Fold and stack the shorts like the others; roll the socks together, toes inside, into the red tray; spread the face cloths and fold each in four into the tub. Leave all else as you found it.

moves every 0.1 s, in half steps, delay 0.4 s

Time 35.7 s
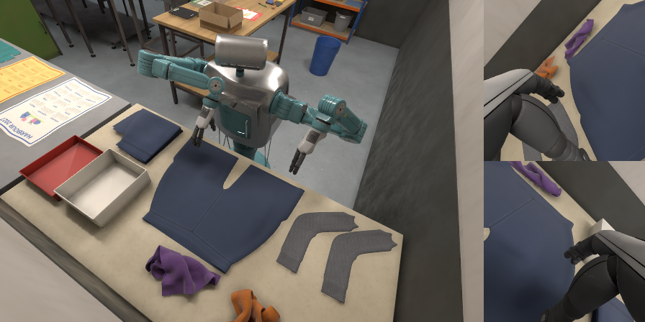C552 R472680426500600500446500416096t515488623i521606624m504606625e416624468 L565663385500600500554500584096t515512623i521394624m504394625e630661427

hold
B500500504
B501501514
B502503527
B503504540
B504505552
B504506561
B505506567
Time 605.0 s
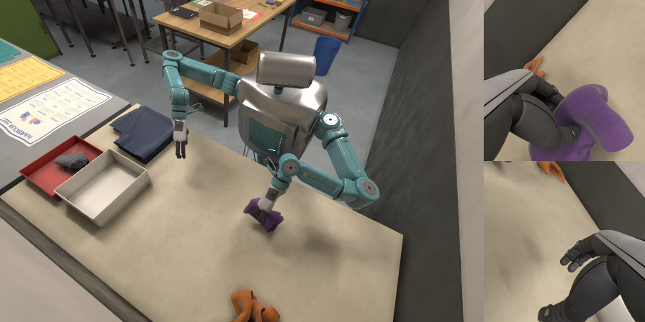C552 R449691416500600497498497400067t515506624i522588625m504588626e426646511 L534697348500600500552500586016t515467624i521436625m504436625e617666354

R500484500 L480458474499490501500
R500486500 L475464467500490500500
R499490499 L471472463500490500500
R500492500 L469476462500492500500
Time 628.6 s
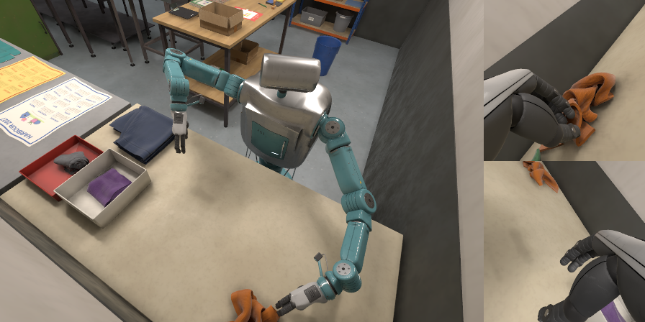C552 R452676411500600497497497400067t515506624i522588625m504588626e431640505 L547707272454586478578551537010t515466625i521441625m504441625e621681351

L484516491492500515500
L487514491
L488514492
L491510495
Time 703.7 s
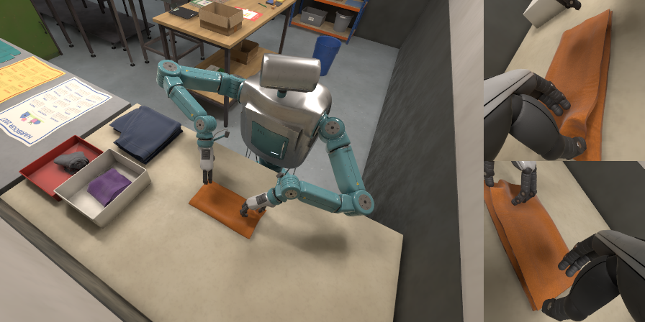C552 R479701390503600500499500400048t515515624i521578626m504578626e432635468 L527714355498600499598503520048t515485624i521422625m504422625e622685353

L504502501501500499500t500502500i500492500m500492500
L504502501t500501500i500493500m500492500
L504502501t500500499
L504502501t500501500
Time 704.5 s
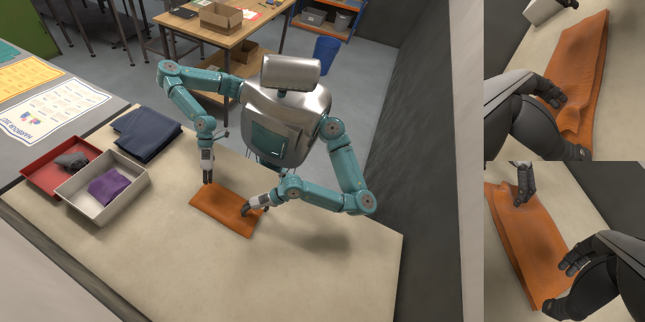C552 R479701390503600500499500400048t515515624i521578626m504578626e432635468 L529715356498600500598502520075t515496625i521406625m504406625e624684354

Lt500497500i500504500m500504500
Lt500496499i500505499m500504500
Lt500494499i500504499m500503500
Lt500506500i500498500m500498500
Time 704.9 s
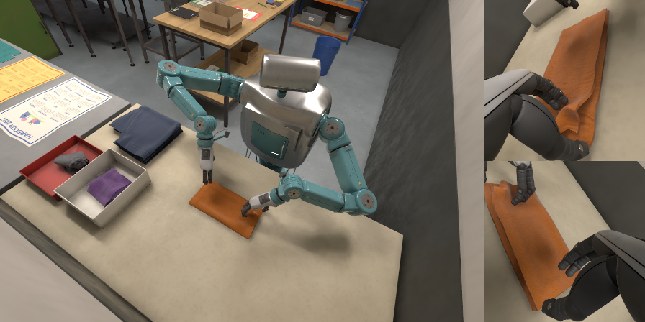C552 R479701390503600500499500400048t515515624i521578626m504578626e432635468 L529715356498600500598502520057t516485624i521414626m504411625e624684354

L503502500t500515500i500492500m500494500
Lt500515500i500492500
Lt500509500i500493500m500495501
Li500495500m500496501
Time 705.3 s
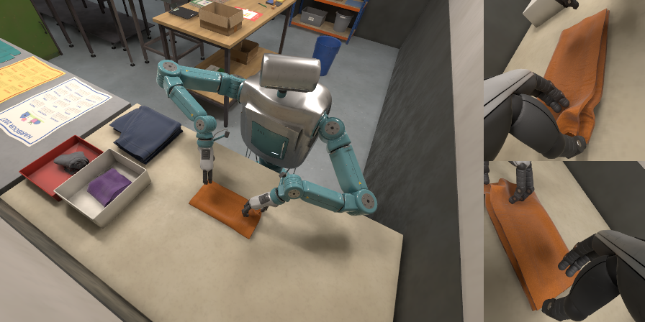C552 R479701390503600500499500400048t515515624i521578626m504578626e432635468 L529715356498600500598502520049t516481624i521418625m504416625e624684354

hold
Lt500501500i501497500m500497500
hold
Lt500501500m500498500
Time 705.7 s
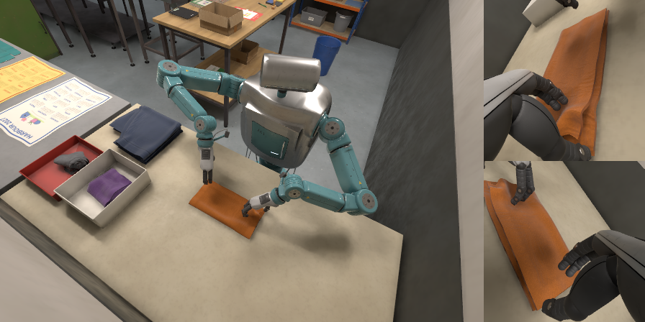C552 R479701390503600500499500400048t515515624i521578626m504578626e432635468 L530715356498600500598502520069t515495624i521411625m504411625e625684354

hold
L501502501t500502500i500498499m500498500
L501494501
L501484501t500502500i500497500m500497500
L501472501i500499500
L503464500i500501500m499500500
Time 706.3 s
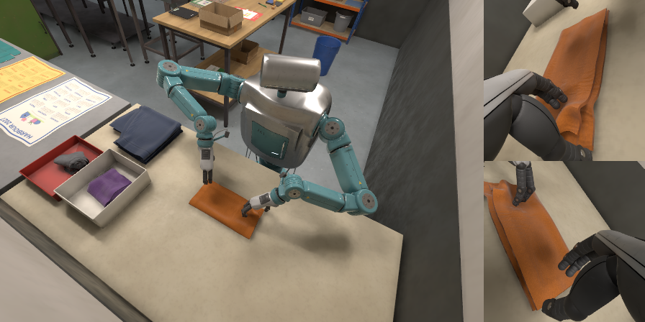C552 R479701390503600500499500400048t515515624i521578626m504578626e432635468 L530715356498600500598502520075t515497624i522407626m504407625e625684354

L501460499i500502500m500502500
L500458500
L499472501
L500490500
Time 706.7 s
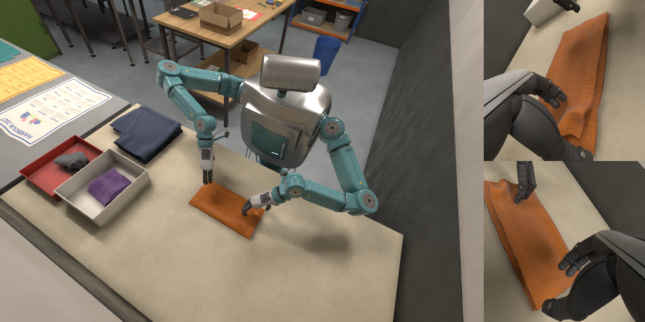C552 R479701390503600500499500400048t515515624i521578626m504578626e432635468 L530710356498600500598502520080t515499624i521405625m504404625e624682353

hold
hold
R497498503 L496498499500502500500t500499500i500501500m500501500
R493496507m500501500 L491496498500506500500t500497500i500504500m500503500
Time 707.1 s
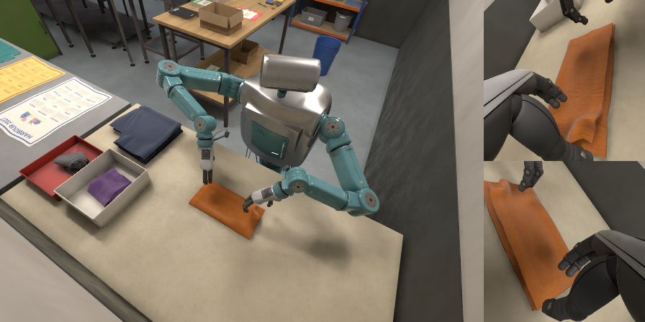C552 R479701390503600500499500400048t515515624i521578626m504578626e432635468 L530704356498600500598502520078t515500624i521406625m504406625e623680352

R487492515499500501500 L482492500499512499500t500495501i500504501m500501500
R480488522t500499500i500501500 L472488502500516497500t500489501i499508501m500504500
R476484527499500501500 L459488507501520499500t500496500i500504500m500504500
R475484528499500501500m500501500 L448488510500524500500t500496500i500503500m500502500
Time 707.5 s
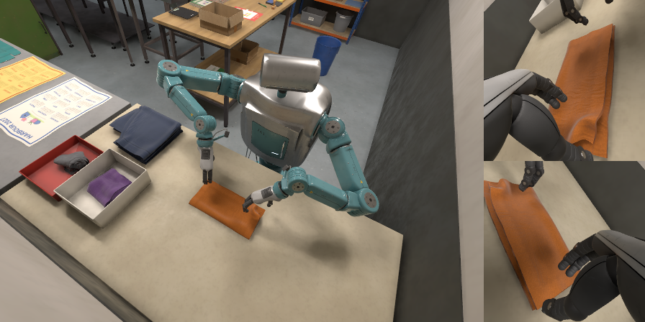C552 R479701390503600500499500400048t515515624i521578626m504578626e432635469 L530703356498600500598502519078t515499624i521407625m504407625e623680351

R472484526499500501500i500501500 L440492514499526499500t500503499i500500499m500502500
R470486524499500501500t500499500 L434494517499526499500t500498500i500503500m500505500
R472488523499500501500 L429500523500526500500
R476488518499500501500i500501500 L422502527500526500500t500496500i500504500m500505500
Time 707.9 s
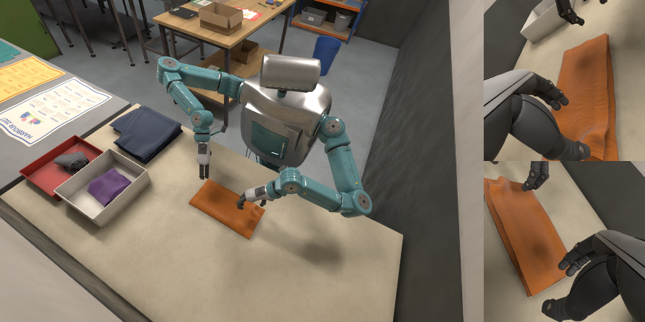C552 R475698395502600499499499400049t515515624i521579626m504579626e430636476 L523701357499600500600501506064t515492625i521414626m504411625e616679350

R480490517499500501500 L417506530499526499500t500495500i500504500m500501500
R482494514t500499500i500501500m500501500 L415508532499524499500t500500499i500502500m500502500
R482494511i500501500 L418510535500522500500t500498500i500502500
R481492510t500498500i500502500m500502500 L420510533500522500500t500492499i500506499m500505499
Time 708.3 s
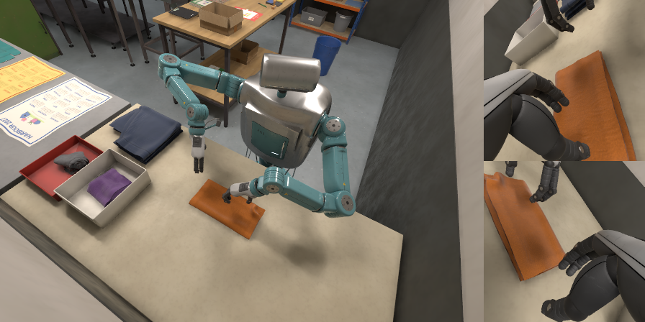C552 R469695400501600497499497400051t515514624i521579626m504580626e429637485 L509700361500600500599500486060t515491625i521416625m504415625e600679349

R477492511 L425512533500526500500t500499500i500501500m500501500
R471490512t500497500i500502500m500502500 L432516531500528500500t500492500i500505500m500503500
R455488511i500502500m500502500e503504532 L446528524500522503500t500503500i500497500m500500501
R444486509i500502500m500502500 L461538516500514503500i500498500
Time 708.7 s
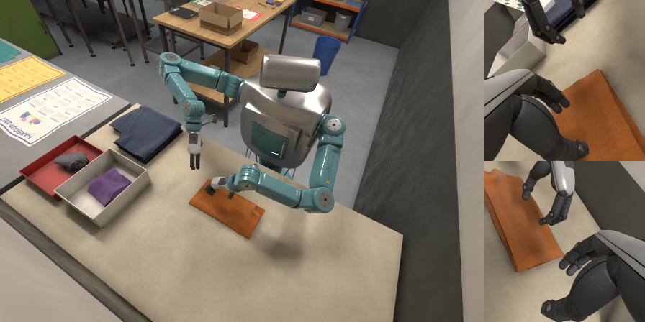C552 R464693403500600497499497400053t515513624i521581626m504581626e429639492 L489702369502600500594498467053t515487624i521420625m504418625e577678353

R453490504t501498500i500502500m500502500 L479536508500506503500
R470494500 L490524505500504503500
R487498499 L499512501
hold
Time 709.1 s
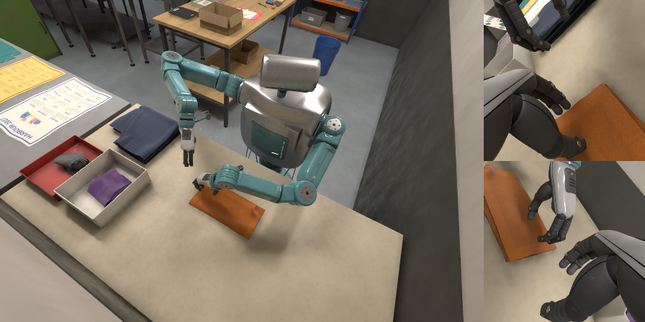C552 R457691405500600497499497400057t515511624i521583626m504583625e429640497 L478707374501600500588499453048t515484624i521422625m504420625e566678358

hold
hold
L501510499
L503518500
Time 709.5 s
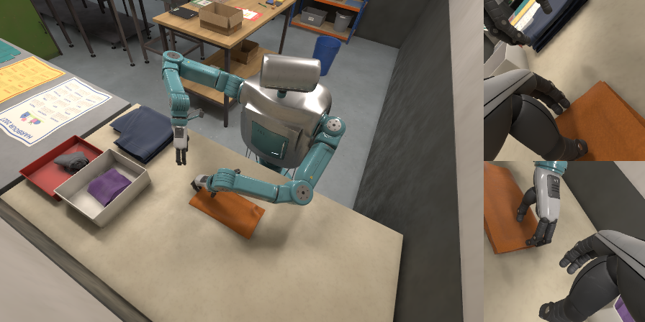C552 R452690405500600497499497400060t515509624i521584626m504584625e429641500 L476711375500600500587500450052t515487624i521420625m504420626e564680360

L501514501
L500504500
hold
Lm500500499
hold
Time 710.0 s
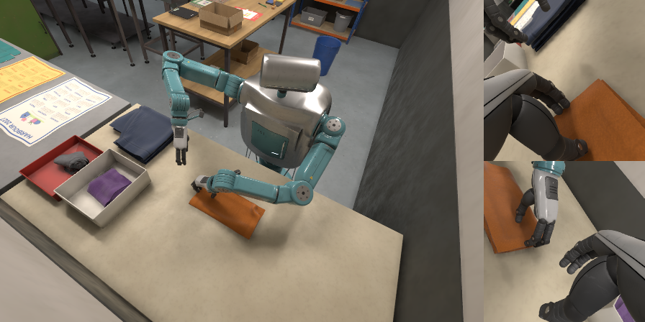C552 R452690405500600497499497400060t515509624i521584626m504584625e429641500 L476713375500600500587500450052t515487624i521420625m504420626e565682360

L500502500
L500506500501498499500
L500508500
L500506500
L500506500
L500508500m500500501
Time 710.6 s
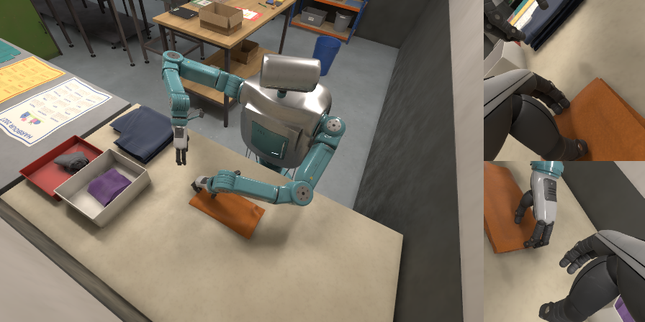C552 R452690405500600497499497400060t515509624i521584626m504584625e429641500 L476714375500600500587500451052t515487624i521420625m504420625e565682360

hold
L500506500499500499500t500497501i500502501m500502501
R499500499 L503506500t500495500i500503500m500501500
L504508498t501487499i500508499m500503499
L505508497t501480497i500512498m500506499
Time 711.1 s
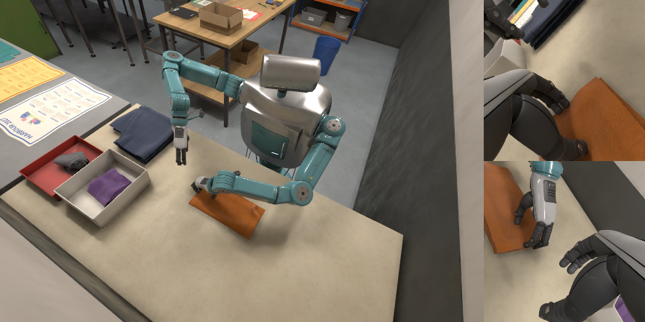C552 R452690405500600497499497400060t515509624i521584626m504584625e429641500 L476714375500600500587500451052t515487624i521420625m504420625e565682360

L505506497t501480496i500513498m500507499
L507506495t501484496i500511498m500508499
L507506495t501489497i500509498m500507499
L505506497t501492499i500507499m500506500
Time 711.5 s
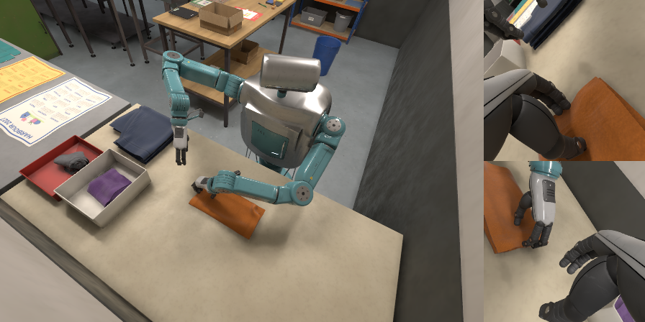C552 R451690405500600497499497400060t515509624i521584626m504584625e429641500 L476714375500600500587500451043t515481624i521424625m504422625e565682360

L505506497t500493499i500507499m500505500
L507506498t500492498i500507499m500505500
L508508497t500492498i500508499m500506500
L507508495t501491497m500506499
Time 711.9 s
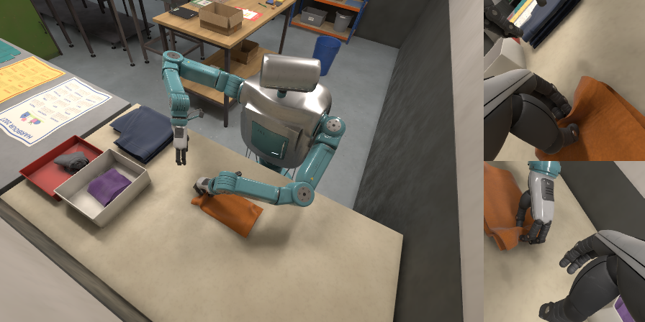C552 R452690405500600497499497400060t515509624i521584626m504584625e429641500 L478715374501600500587499451017t516465621i521436623m504431623e566683360

L508508494i499508498
L508508494t501490497i499509498m500506499
L508508494
L508508497t501489497m500506499
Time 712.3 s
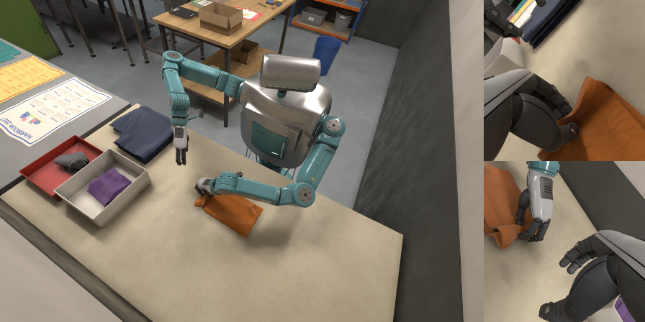C552 R451690405500600497499497400060t515509624i521584626m504584625e429641500 L478715374500600500587500451012t516463622i521438624m504434624e567683359

L508510497500500497500i500509497m500506498
L507510495t501488496m500506498
L508508494t501488496i500510497m500507498
hold
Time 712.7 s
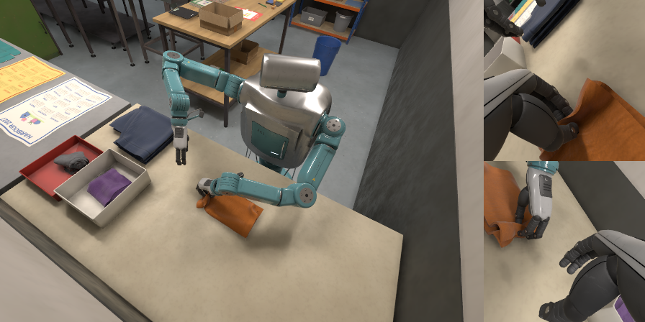C552 R451690405500600497499497400060t515509624i521584626m504584625e429641500 L480715373500600500587500451011t516463622i521439624m504435625e568683359

L505508497t501488496
Lt501487496
Li499511497
hold
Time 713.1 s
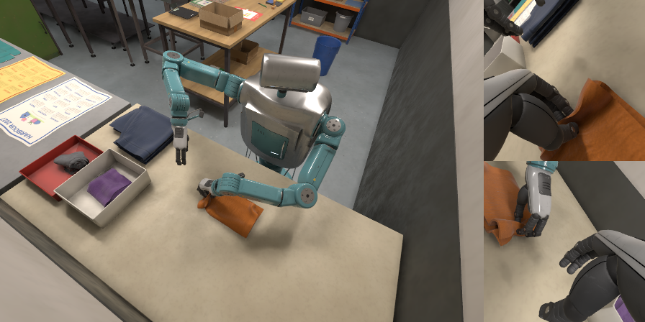C552 R451690405500600497499497400060t515509624i521584626m504584625e429641500 L481715372501600500587499451009t516463622i521439625m504438624e569683358

Lt501487495m500506498
Lt501486495i500512496
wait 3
L504506498
L504500498
L505492497501502501500
L507482495502502504500
L511474494503502505500m500505499
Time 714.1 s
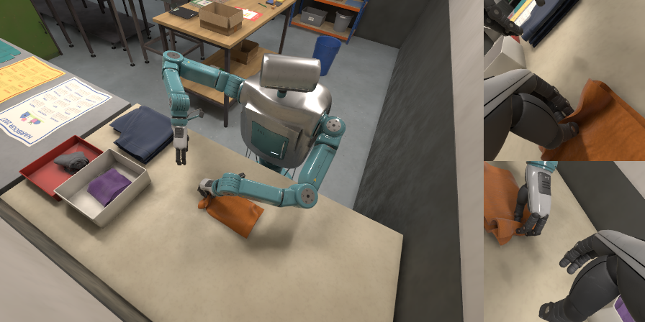C552 R451690405500600497499497400060t515509624i521584626m504584625e429641500 L481714372501600500587499451008t516462623i521439625m504439624e569683358

L512470492503500508500i499512496
L516472491505500510500
L521474489505500507500t501486495m501505499
L525478487505500507500m501505498
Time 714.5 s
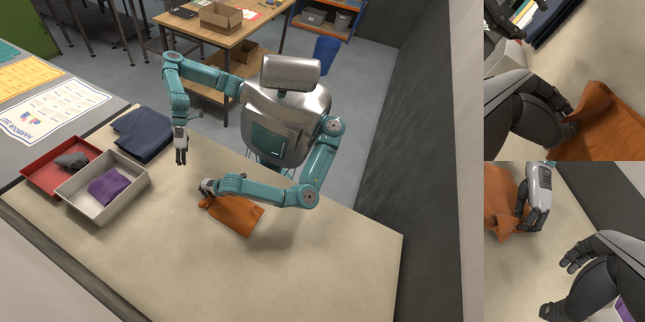C552 R451690405500600497499497400060t515509624i521584626m504584625e429641500 L482711371499600501587502450006t516461623i522440625m504440624e571683357

L525480487505500507500
L527484484505500507500i499513496
L529484483506502508500i499513495
L530488484506502511500t501486495
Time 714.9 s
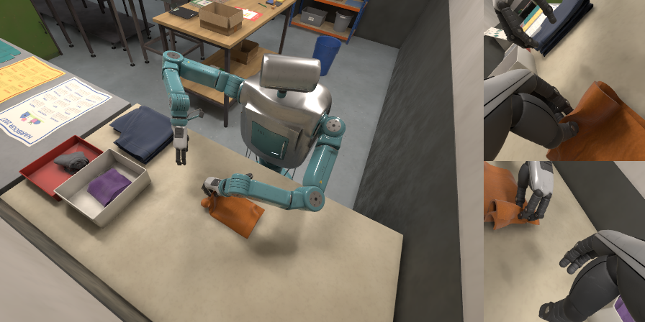C552 R451690405500600497499497400060t515509624i521584626m504584625e429641500 L486706370493600504587508451006t516461623i521440625m504441625e575683355

L530488484506502511500
L529490483505502510500
L530492481506502508500
L532496483506502508500
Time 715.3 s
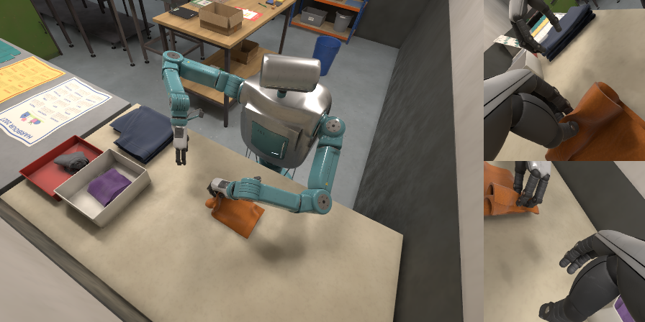C552 R451690405500600497499497400060t515509624i521584626m504584625e429641500 L492702366486599508585516451006t517461623i522440625m504441625e584685353

L532498483506500511500
L532500483506500511500m500506498
L532504483506502508500
L530508481506502508500
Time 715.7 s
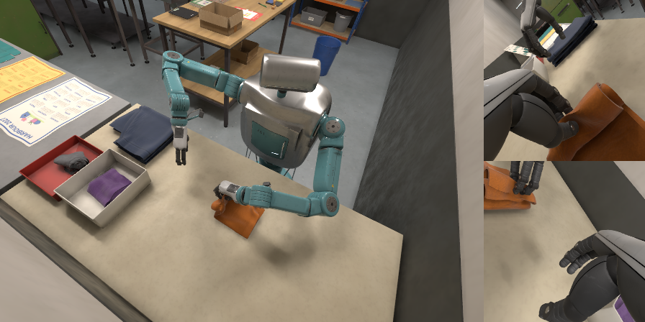C552 R451690405500600497499497400060t515509624i521584626m504584625e429641500 L498700363480597512584523450006t517461623i522440626m504440625e589686352

L530510481506502508500
L532512483506502511500t501486495
L530514484506502511500
L527516484506502511500
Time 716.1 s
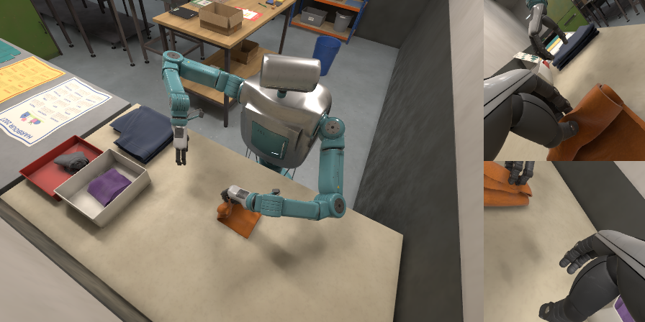C552 R451690405500600497499497400060t515509624i521584626m504584625e429641500 L504700359473595516581531451005t517461623i522440626m504440625e597689353

L526518483506500508500
L526522486506500508500
L523524486505502507500
L518524489505502507500e519508509
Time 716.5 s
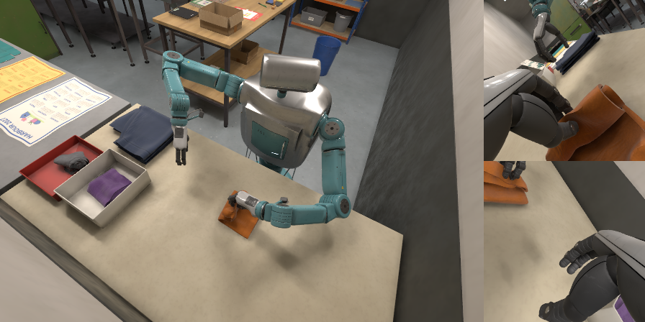C552 R451690405500600497499497400060t515509624i521584626m504584625e429641500 L510703356466592521578540451005t517461623i522440626m504440625e605693354

L512522492503502505500
L510518495
L505512497501500501500
L500506500501500501500t500492497i499509497m500504498
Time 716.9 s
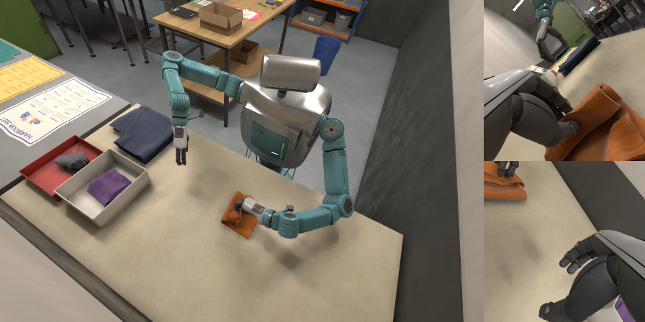C552 R451690405500600497499497400060t515509624i521584626m504584625e429641500 L515707353461589525575546452005t517460623i522440626m504440625e610697357

L496502502t499501500i499503499m500500499
L493498505t499513502i500493500m500492500
L493496505t499508502i500498500m500497501
L495494503t499513501i500492500m500492501
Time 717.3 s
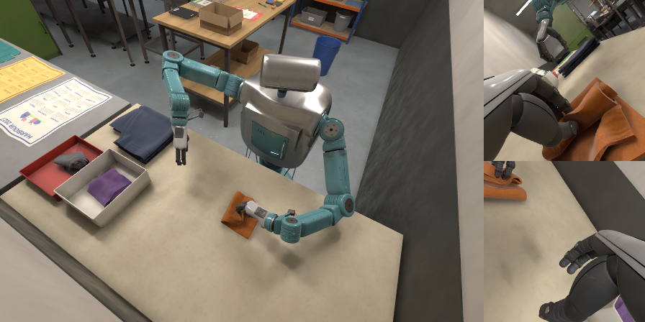C552 R451690405500600497499497400060t515509624i521584626m504584625e429641500 L517710352459587526574549453006t517461623i522440626m504440625e612698358

L496494502t499507500i500498500m500498500
L496494502499500499500t500510500i500493500m500494500
L495494503498500496500t500501500i500499500m500499500
L496492504498500496500t500504500i500494500m500494500
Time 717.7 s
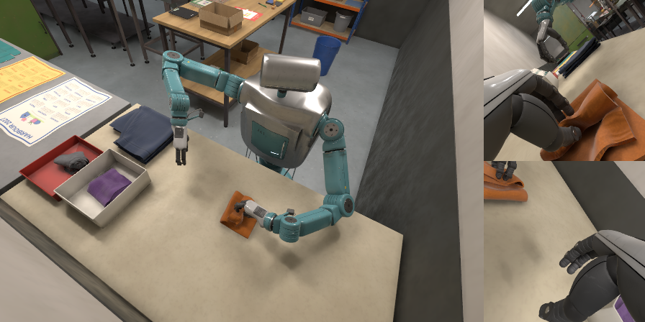C552 R451690405500600497499497400060t515509624i521584626m504584625e429641500 L516710353459587527573549453019t515470624i521436626m504435626e611698358

L497492503497500497500t500499500i500498500m500498500
L496494502497500495500t500506500i500492500m500493500
L495496503495500493500t500501500i500498500m500499500
L493496505494500492500t500506500i500494500m500494500
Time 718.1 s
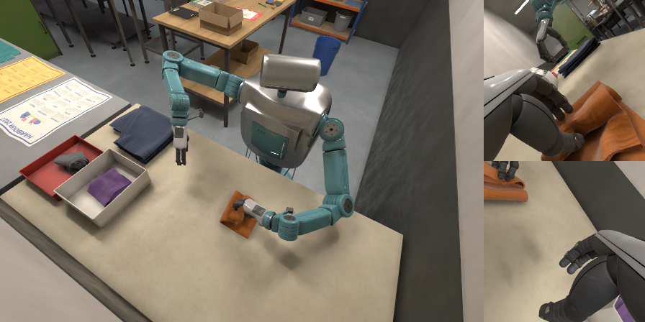C552 R451690405500600497499497400060t515509624i521584626m504584625e429641500 L515708353461588526574547452032t515478625i521431626m504431626e611697357

L495496503495500493500t500510500i500491500m500490500
L496498502498500496500t500513500i500488500m500487500
hold
L500500500
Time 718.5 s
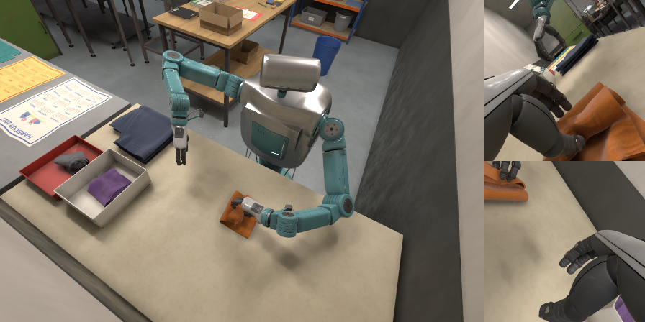C552 R451690405500600497499497400060t515509624i521584626m504584625e429641500 L514707354465591522576542451040t515481625i521425626m504426626e609695356

hold
hold
L500500500497500497500
L500502500495500493500i500499500
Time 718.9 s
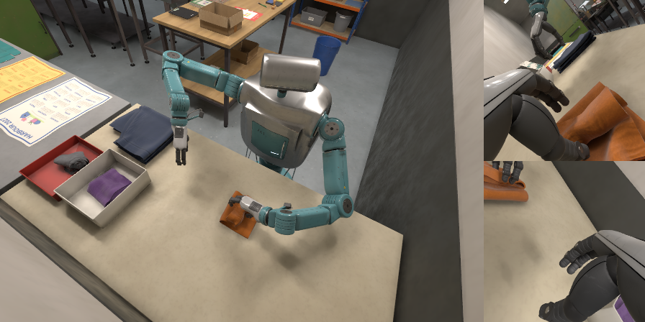C552 R451690405500600497499497400060t515509624i521584626m504584625e429641500 L513707354467592522577540450064t515493625i521414626m504414626e608694355

L499504501492500488500
L497506503491500484500t500501500i500499500m500499500
L497506503486500480500
L499506501483500477500i500499500
L499506501484500475500m500499500
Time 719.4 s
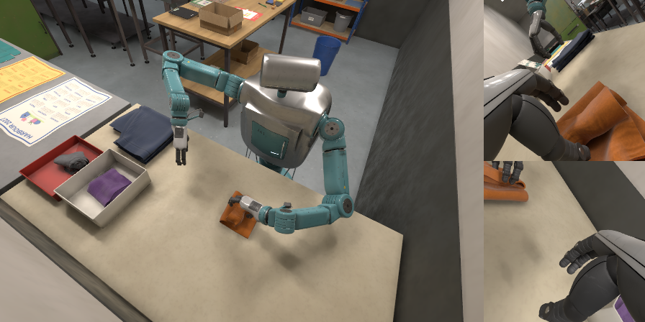C552 R451690405500600497499497400060t515509624i521584626m504584625e429641500 L514707354470593520579536450066t515494625i521413626m504413626e607693355

L496508502484500475500t500501500i500499500m500499500
L496508502484500475500i500499500
L496506502484500475500
L497506503486500477500
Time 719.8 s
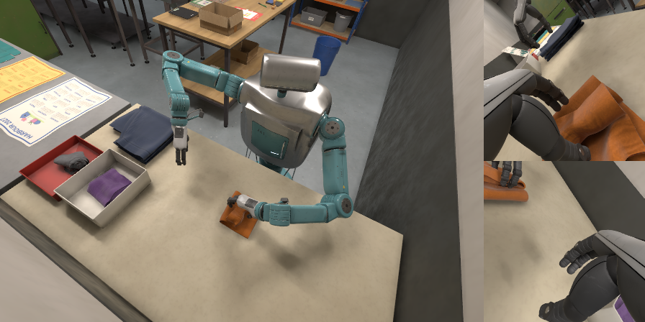C552 R451690405500600497499497400060t515509624i521584626m504584625e429641500 L514709354482598511582521447067t515494625i521412626m504412626e604690353

L499506501488500481500
L499506501491500486500
L500504500495500490500
hold
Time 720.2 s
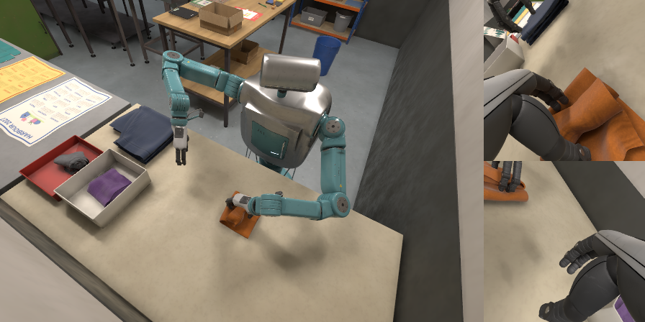C552 R451690405500600497499497400060t515509624i521584626m504584625e429641500 L514710354500600499584499446069t515495625i521411626m504411626e598685351

L500504500m501500500
hold
hold
hold
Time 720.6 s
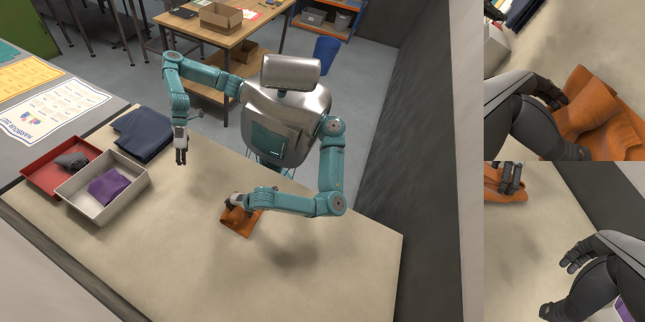C552 R451690405500600497499497400060t515509624i521584626m504584625e429641500 L514711354512599492583486446069t515495625i521411626m504411625e593682350

R505500497500498500500
R512500495500494500500 Li499500500
R521502492500490500500 Li499500499
R530504487501486501500
R537506482501482501500 Lm500501500
R543506479501478501500 Li500501500m499501500
